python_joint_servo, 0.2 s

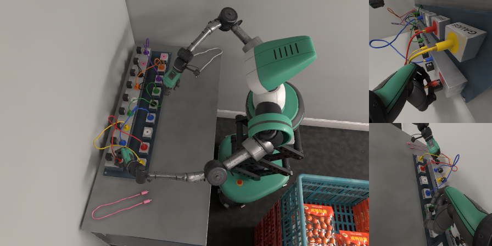R joints 130 44 -108 106 99 -52 12, 535 -62 167, 5 -5 -100, 66 75 -1, 11, tips 17 29 107, 17 66 107, 6 44 74, -10 40 66, -21 39 59. L joints 72 35 -32 47 102 -55 -134, 782 308 96, 89 -4 -46, 3 100 -2, 1, tips 18 -35 106, 18 -58 108, 7 -45 62, -10 -43 56, -22 -42 51. Torso joints 191. Base. Camera 368 874 1412, 6 -51 -86, -100 -8 -2
right.servo_j([2.264, 0.771, -1.877, 1.847, 1.729, -0.912, 0.211])
right.gripper.move(0.011)
right.move_thumb(0.017, 0.029, 0.107)
right.move_index(0.017, 0.066, 0.107)
right.move_middle(0.006, 0.044, 0.074)
right.move_ring(-0.010, 0.040, 0.066)
right.move_little(-0.021, 0.039, 0.059)
left.servo_j([1.255, 0.606, -0.559, 0.815, 1.772, -0.955, -2.333])
left.gripper.move(0.001)
left.move_thumb(0.018, -0.035, 0.106)
left.move_index(0.018, -0.058, 0.108)
left.move_middle(0.007, -0.045, 0.062)
left.move_ring(-0.010, -0.043, 0.056)
left.move_little(-0.022, -0.042, 0.051)
torso.move(0.191)
base.move(0.000, 0.000, 0.000)

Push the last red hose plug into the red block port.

right.gripper.move(0.012)
right.move_ring(-0.010, 0.041, 0.066)
left.servo_j([1.242, 0.602, -0.560, 0.842, 1.764, -0.941, -2.314])
left.gripper.move(0.000)
left.move_thumb(0.020, -0.053, 0.096)
left.move_index(0.022, -0.039, 0.097)
left.move_middle(0.007, -0.046, 0.060)
left.move_ring(-0.011, -0.044, 0.054)
left.move_little(-0.022, -0.043, 0.050)
